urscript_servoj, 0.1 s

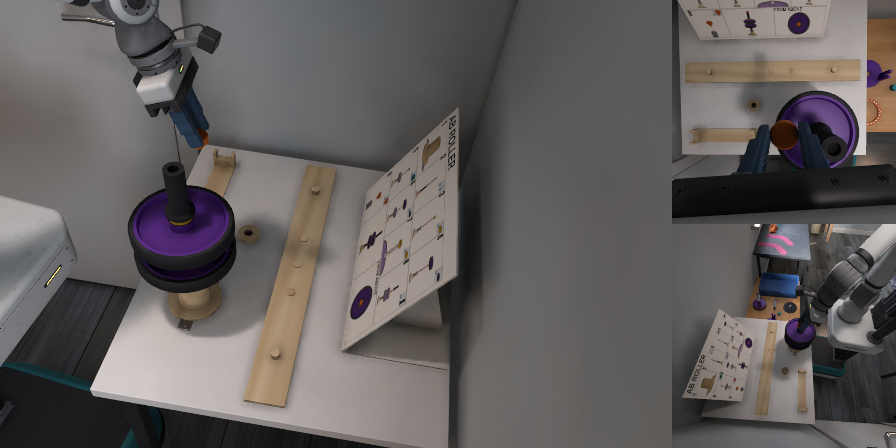R joints -48 -2 123 -16 44 -133, 377 283 359, 32 7 -94, 19 -98 -1, 30. Torso joints 479. Camera 729 -376 952, -13 67 -73, 96 26 7
servoj([-0.8298, -0.0269, 2.1454, -0.2796, 0.7659, -2.3287])
rq_move(184)
set_torso([0.479])

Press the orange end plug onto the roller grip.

servoj([-0.7472, -0.1479, 2.2086, -0.2139, 0.7911, -2.5210])
rq_move(255)
